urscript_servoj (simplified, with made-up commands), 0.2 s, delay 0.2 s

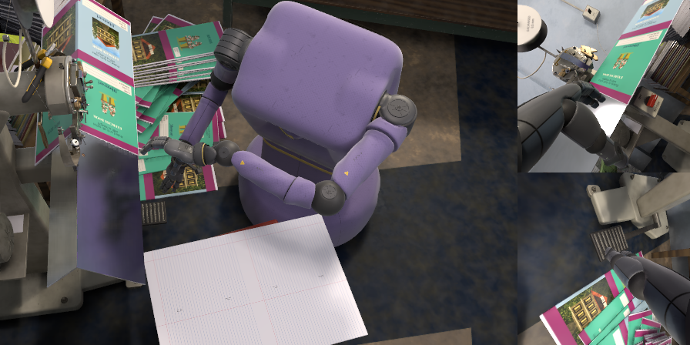R joints 0 19 2 90 4 -63 32, 317 -398 225, -53 7 -85, 72 -50 -49, 26, tips 51 88 63, 26 130 85, 7 130 85. L joints 108 -6 -87 87 24 -30 41, 588 -271 746, 42 -53 -74, -8 79 -61, 83, tips 17 11 104, 26 -92 107, 7 -92 107. Torso joints 13. Camera 1331 355 2089, -52 -23 -82, -47 88 6
right: servoj([0.0017, 0.3256, 0.0381, 1.5694, 0.0658, -1.0919, 0.5614])
right: rq_move(174)
right: set_thumb([0.051, 0.088, 0.063])
right: set_index([0.026, 0.130, 0.085])
right: set_middle([0.007, 0.130, 0.085])
left: servoj([1.8914, -0.1047, -1.5105, 1.5172, 0.4216, -0.5308, 0.7082])
left: rq_move(0)
left: set_thumb([0.017, 0.011, 0.104])
left: set_index([0.026, -0.092, 0.107])
left: set_middle([0.007, -0.092, 0.107])
set_torso([0.013])

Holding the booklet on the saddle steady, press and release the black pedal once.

halt
